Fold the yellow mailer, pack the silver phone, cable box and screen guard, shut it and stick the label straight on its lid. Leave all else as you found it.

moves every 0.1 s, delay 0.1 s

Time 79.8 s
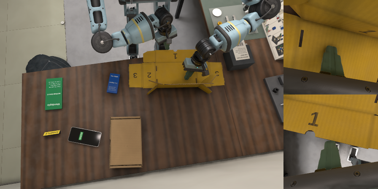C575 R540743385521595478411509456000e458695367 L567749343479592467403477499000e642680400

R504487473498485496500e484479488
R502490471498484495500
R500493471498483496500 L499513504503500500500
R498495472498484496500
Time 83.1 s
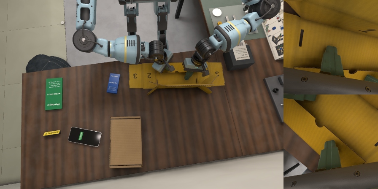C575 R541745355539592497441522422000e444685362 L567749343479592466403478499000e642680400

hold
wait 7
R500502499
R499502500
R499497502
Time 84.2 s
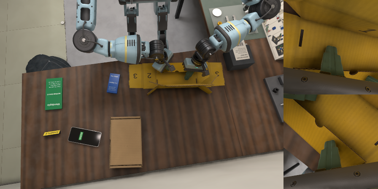C575 R541744356537593498441522422000e444684362 L567749343479592467403477499000e642681400

R499489505
R499483511498501500500
R499482516497502500500
R499485522496502500500
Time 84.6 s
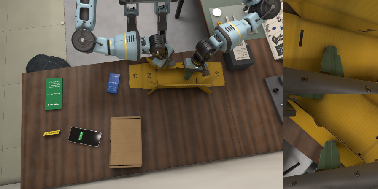C575 R540738360538593495440520423000e443683361 L567749343479592467403477499000e642680400

R500490524495502500500e503498499
R501496522496503501500e506500499
R501500519498505501500
R500502517500505501500
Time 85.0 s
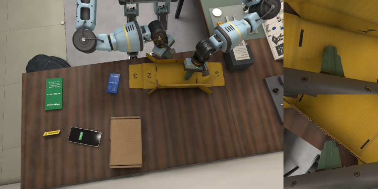C575 R540734369536592487436515424000e444682361 L567749343479592467403477499000e642680400

R500502515501504501500
R500502515501503501500
R500503514
R500502509
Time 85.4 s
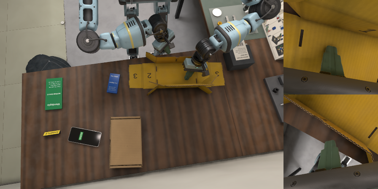C575 R540735376535593486432514428000e447685362 L567749343479592467403477499000e642680400

hold
hold
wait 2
R500501499500501500500
R500502499
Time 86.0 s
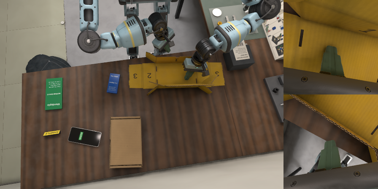C575 R540735378535593486432514428000e448686362 L567749343479592467403477499000e642680400

R501502500
hold
hold
hold
R494503504500493502512
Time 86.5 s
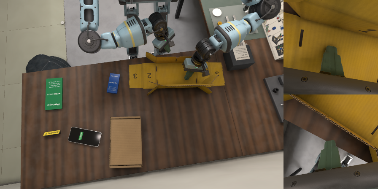C575 R540736378535593485431514429000e448686362 L567749343479592467403477499000e642680400

R488505510499485503531
R483506514498478504500e489488496
R479507517497473505539e489485495
R478508519497471505500e489487496
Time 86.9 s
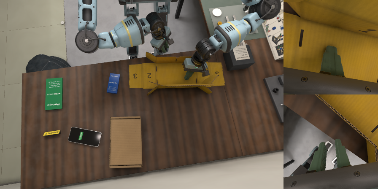C575 R536737382533594490446510416026e445683361 L567749343479592467403477499000e642680400

R478508520497471505531e491489496
R478507517497473505500e493488496
R476507513498476505500
R472505500499483504500
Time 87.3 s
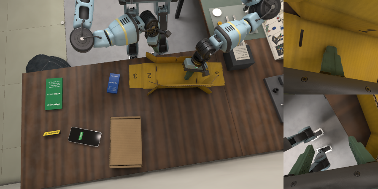C575 R526740390528596499486503401072e441678359 L567749343479592467403477499000e642680399

R468503485499491502500
R470502469500496501500
R477501459
R493501453e487485501
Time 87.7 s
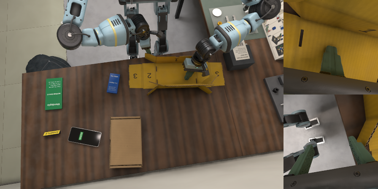C575 R513742386524597502503502400072e429672360 L567749343479592467403477499000e642680399

R510501453e506488495
R527501462
R537500473500500500484
R537501484
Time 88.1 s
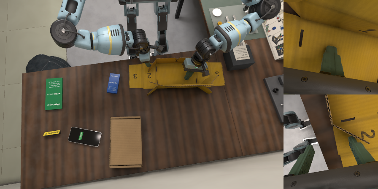C575 R516742367524597503503502400071e429667359 L567749343479592467403477499000e642680400

R531501491499500500465
R525501497
R522500501500501500473
R519500506
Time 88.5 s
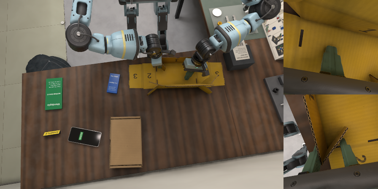C575 R529742363524597502503502400036e442669357 L567749343479592467403477499000e642680399

R517500507500500499490e515500499
R511501506500500499496
R504501503500500499504
R499501500
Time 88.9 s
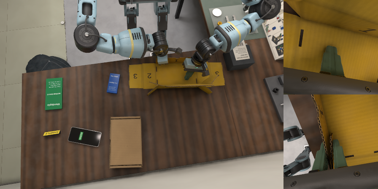C575 R536742366524597502503502400012e449669356 L567749343479592467403477499000e642680400

R497501497500499500524
R492501493
R487501491500500500526
R483500493
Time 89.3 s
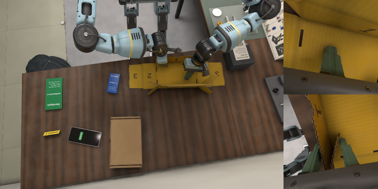C575 R534742365524597502503502400037e447669356 L567749343479592467403477499000e642680400

R480500496500500500521
R476501500
R472499502500500500489
R471492501e472489504
